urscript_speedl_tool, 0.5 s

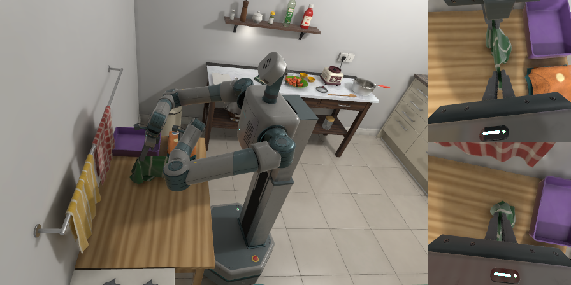R -238 1068 1074, -30 95 -5, -12 2 99, 10. L -83 1069 1092, -43 90 4, -13 -10 99, 11. Base. Camera 1238, 9 65 76, 99 -13 0

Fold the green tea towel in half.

speedl(in_tool([-0.031, -0.062, 0.098, -0.11, -0.01, -0.03]), a=5) # right
rq_move(247) # right
speedl(in_tool([-0.040, -0.074, 0.085, -0.03, -0.03, -0.02]), a=5) # left
rq_move(240) # left
set_base([0.000, 0.000, 0.000])
